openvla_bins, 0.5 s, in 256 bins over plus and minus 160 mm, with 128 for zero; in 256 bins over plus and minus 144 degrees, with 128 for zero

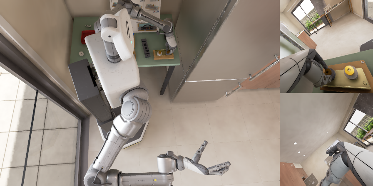R 335 268 757, 79 -60 11, 53 59 -61, 104, tips 9 -10 133, 25 112 135, 7 113 135, -11 113 131. L 242 -351 1439, -4 36 93, -50 -81 29, 8, tips 16 -33 134, 17 -68 135, 7 -47 75, -11 -43 67. Base. Camera 1263, 2 -36 -93

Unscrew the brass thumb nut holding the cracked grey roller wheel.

127 127 128 128 128 128 255 128 128 128 128 128 128 128 128 128 128 128 128 128 128 127 129 109 79 0 128 128 128 128 129 128 128 128 124 128 127 125 128 128 128
